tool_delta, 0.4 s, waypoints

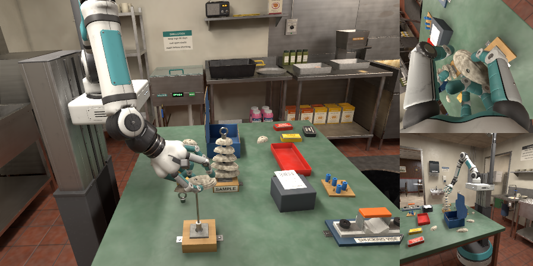R -31 414 622, 60 77 22, -78 52 34, 51, tips 0 -49 147, 29 -11 148, -13 -17 93, -19 23 148, -47 -15 147. Base. Camera 633, -2 41 91, 100 5 0

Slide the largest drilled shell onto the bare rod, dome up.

R505507510500500500485t500499500i490506496m500500500r508492496l500499500
